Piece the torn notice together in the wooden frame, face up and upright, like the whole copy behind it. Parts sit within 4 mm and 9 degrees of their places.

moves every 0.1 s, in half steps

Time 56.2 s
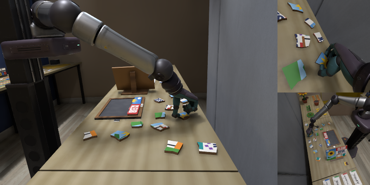C515 R542576432500600500585500552024t517520607i517574608m506544574r490540566l478539559e446477412

Rt499503498i500496498m500500498r500500498l501500498
R495494503m500500497r500500497
R493480505t501505499i501495499m500500497l501500497
R479466522500504500500t500506499i501494499m500500497r500500497
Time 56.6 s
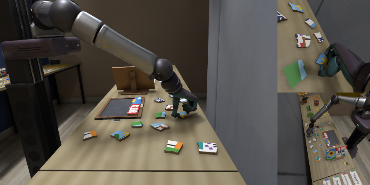C515 R541576432500600500585500552024t516520606i516574608m506544571r490540563l479539557e445476412

R457458548500510500500i501493498m500500497r500500497l501500498
R428462576500518500500t500507498i501492497m500500497l501501498
R407474598500522500500t500508498i501491497m500500497r500500497l501501498
R394486612500524500500m500500497l500500498
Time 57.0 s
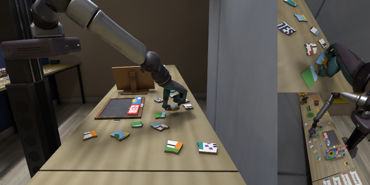C515 R532570442500600499589500545024t516520607i516573608m506544568r490540560l479540555e445458411

R388494617502526500500
R389498615502526500500m500500497r500501497l500500498
R390498611500528500500
R392498610500528500500
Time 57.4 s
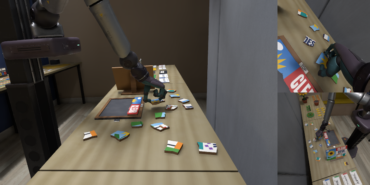C515 R513569463500600501595500531024t516520607i516573608m506544564r490541557l479540552e459437428

R392498611498528500500m500501499r500501499l500501499
R392500610498526502500
R395500608498524502500
R406502594500522502500r500501499l500501499
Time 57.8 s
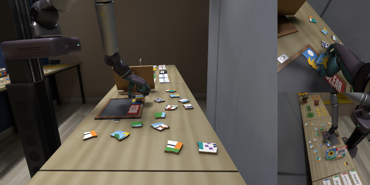C515 R495569481500600500599500515024t516520607i516573608m506545563r490542557l478541551e471434448

R419508579500520500500
R443512555500514500500e528540541
R464512535e517534524
R482508517500504500500e508520510
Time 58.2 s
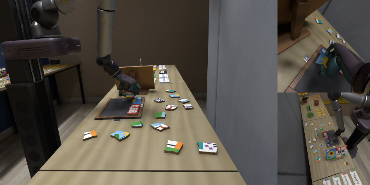C515 R484571492500600500600500506024t516520607i516573608m506545563r490542556l478542551e476440456

Re503510505
hold
hold
hold
R498500500
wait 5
R498500498
hold
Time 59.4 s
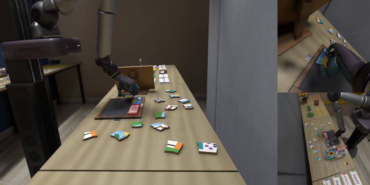C515 R483571493500600500600500505024t516520607i516573608m506545563r490542556l478542551e477441457

hold
hold
R499506496
R499514494
R503514495
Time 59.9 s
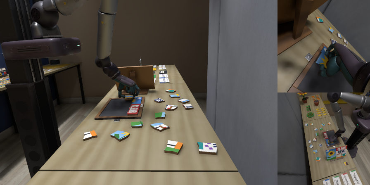C515 R483573493500600500600500505024t516520607i516573608m506545563r490542556l478542551e477442457

R508510500
R508504502
Rt500506498i501494498
R500500500t500502500i500498500
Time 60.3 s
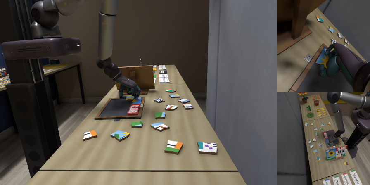C515 R485574493500600500600500505024t516520607i516573608m506545563r490542556l478542551e477443457

Rt500499500i500501500
Rt498497500i499503500
hold
Rt500498500i500502500m500499504r500500503l500499503
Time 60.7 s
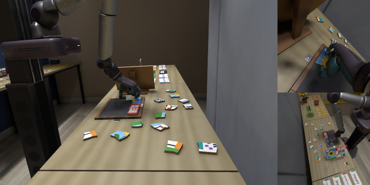C515 R485574493500600500600500505028t515517607i516576608m506545563r490542556l478542551e477443457

Rm500499507r500499503
Rm500498507r500498507l501498506
Rm500500506r500500504l501499503
Rm500500504r500499503l500500502
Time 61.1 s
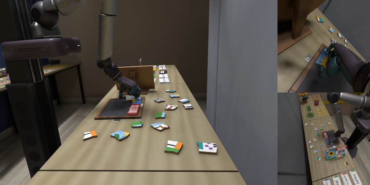C515 R485574493500600500600500505028t516517607i516576608m506543572r490541562l479540556e477443457

Rm500501503r500500502l500500502
hold
Rr500500502
R498492500r500500502l500500502
R498480502
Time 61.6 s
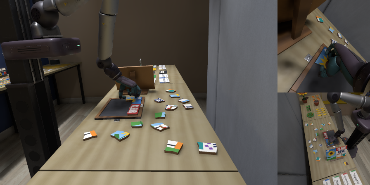C515 R485574493500600500600500505028t516517607i516576608m506544574r490541565l478540559e477443457

R498462510t499496504i499505504
R497444522500502500500
R493418540
R490388553500504500500l501499500e465386550
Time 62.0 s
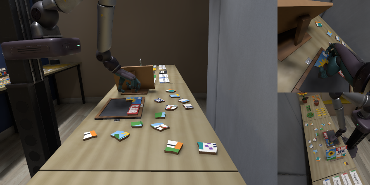C515 R484563497500600500600500504035t515513611i515581612m506544574r490541566l478540559e475434460

R487366567500506500500e447360566
R485356579500508500500e426350578
R483364588500508500500e413358588
R481378596500506500500e409376589
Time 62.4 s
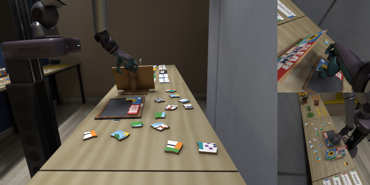C515 R482540511500600500600500500035t515513611i515581612m506544574r490541566l479539559e464410472

R481404598500506500500e420408585
R481432598500506500500e445442576
R481464596500506500500e477478569
R481490594500506502500
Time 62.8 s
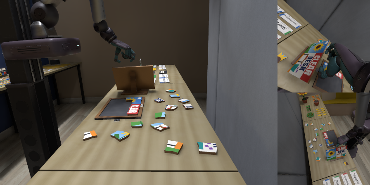C515 R479529528501600500600499497035t515513611i515581612m506544574r490541566l479539559e454398486

R481520596500506500500
R480552602500506500500
R479582606500508500500
R481606604500508500500
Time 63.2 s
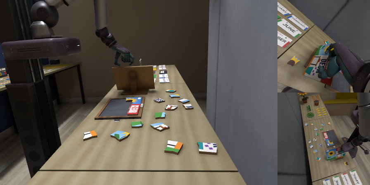C515 R476538546500600499600500492035t515513611i515581612m506544574r490541566l479539559e461408501

R481622596502508500500
R483628586502506500500
R484624572500506498500e527632592
R487612561500504498500e517618573
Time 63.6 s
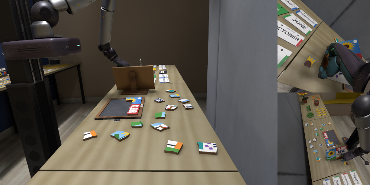C515 R474560560500600499599500489035t515513611i515581612m506544574r490541566l479539559e469430519

R490592547500504498500
R492570535
R495546523
R495528513
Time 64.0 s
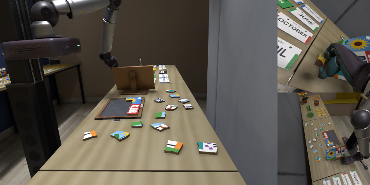C515 R473572567500600499599500487035t515513611i515581612m506544574r490541566l479539559e469445528

R497512505
R498504502
hold
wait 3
R499504496
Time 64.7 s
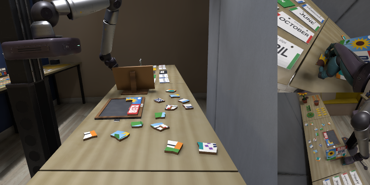C515 R473573567500600500599500487035t515513611i515581612m506544574r490541566l479539559e469446529

R500510492
R500516492
R499518494502502500500t501505496i501495496
R498514498
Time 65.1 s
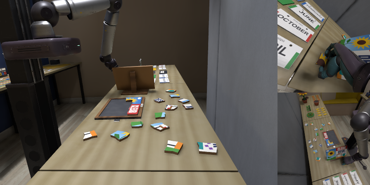C515 R473575566500600500599500487033t515514610i515580611m506544574r490541566l479539559e470448529

R498510500
R498504500500500500500t500503499i500497499
Rt501505499i501494499
hold
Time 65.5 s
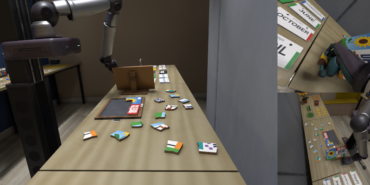C515 R473577566500600500599500486025t516519607i516574608m506544574r490541566l479539559e470450529

Rt500502500i500498500
Rt500501499i500498499
Rt500504498i501495498m500500497r500500498l500501498
R500492498t500506498i501493498r500500497l501500497
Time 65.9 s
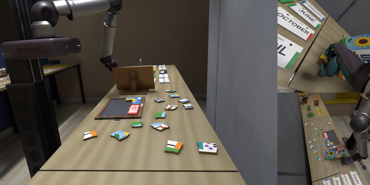C515 R473577566500600500599500486024t517520607i517573607m506544572r490541564l479539558e470450529

R504480499m500500497l501500497
R526466504500506500500t500507498i501492498m500500497r500500497l501500497
R555458510500512500500m500500497r499500497
R595462515500524500500m500500497l500500498
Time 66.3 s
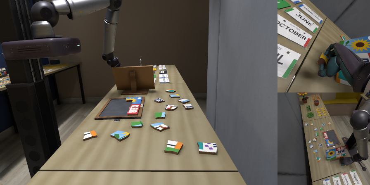C515 R479571567500600500598500482024t517520607i516573608m506544568r490540561l479539555e470446527

R627474511500534500500m500500497r500500497l500500498
R649484502500544500500
R658492489500552500500m500500497r500501497l500501498
R658496471500558500500
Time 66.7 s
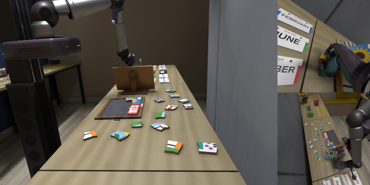C515 R504569568499600500590500457024t517520607i516573608m506544565r490541558l479540553e473447523

R651498453500562500500
R644498433500564498500m500501498r500501499l500501499
R636498413500566498500
R623498396500568498500
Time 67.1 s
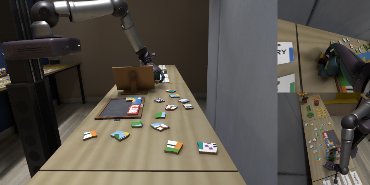C515 R529569556500600500568500427024t517520607i516573608m506545563r490542557l478541551e477457517

R608498380500568500500r499501499l500501499
R590498368500566500500
R574498357500562500500
R554498346498556498500
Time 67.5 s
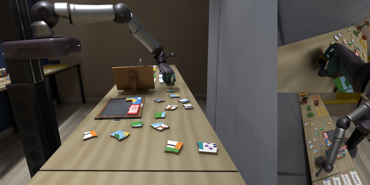C515 R545569534499600500535501406024t517520607i516573608m506545563r490542556l478542551e480466509

R535498342498552498500
R512498341498544498500
R489498342500534500500
R467498352500522500500
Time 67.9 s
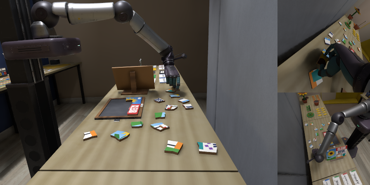C515 R547569507500600500511500401024t517520607i516573608m506545563r490542556l478542551e483466495

R446496361
R424496377
R407496392
R387498410
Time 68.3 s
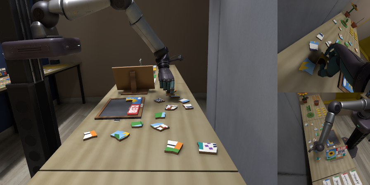C515 R534569487500600500508500400024t517520607i516573608m506545563r490542556l478542551e483454477

R371498427
R354498446
R344498464
R340500483
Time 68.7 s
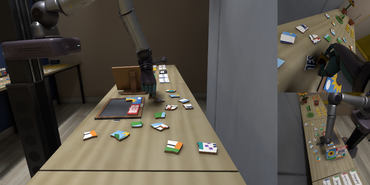C515 R510569478501600500508500400024t517520607i516573608m506545563r490542556l478542551e480443468

R341500498
R357502510
R382506515
R415510514t499507499r500501500
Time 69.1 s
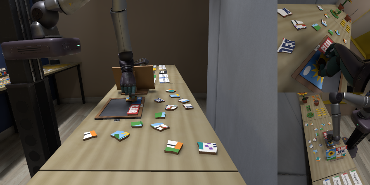C515 R487570479501600500508500400024t517520607i516573608m506545563r490542556l478542551e479439469

R449512509
R475508503
R490504500
hold
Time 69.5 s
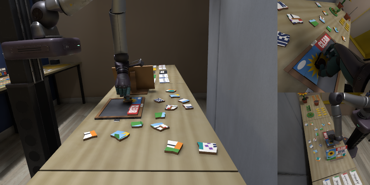C515 R482571480500600500508500400025t516519607i516573608m506545563r490543556l478542551e480440471

hold
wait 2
R497508497
R497518497
R500518502
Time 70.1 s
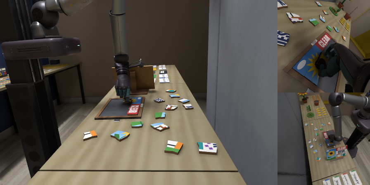C515 R482573480500600500508500400025t516519607i516573608m506545563r490543556l478542551e480441471

R505512507
hold
Rt500505498i501494498
Rt500502499i500498499
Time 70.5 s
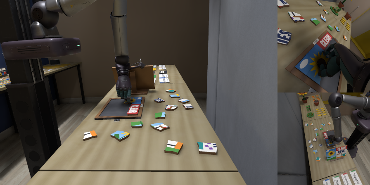C515 R483574481500600500508500400025t516519607i516573608m506545563r490543556l478542551e481443472

Rt500499500i500501500
Rt499497500i499503500
Ri500503500
Rt500498500m500499504r500498503l500499503
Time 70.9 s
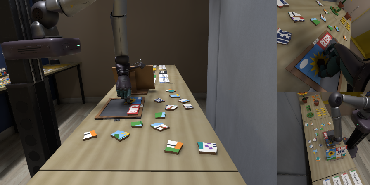C515 R483574481500600500508500400029t515517607i516576608m506545563r490543556l478542551e481443472

Rt501500500m500499506r500499503
Rm500500506r500498506l501498506
Rm500500506r500500504l500499504
Rm500500505r500500503l500500503
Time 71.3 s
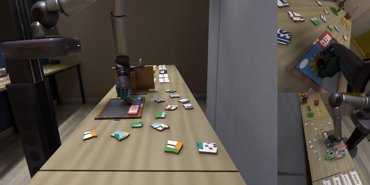C515 R483574481500600500508500400028t516517607i516576608m506544571r490541562l478540556e481443472

Rm500499504r500500502l500500502
Rr500500502
Rm500500501r500500502
R500492498500498500500r500500502l501500501
R504480499
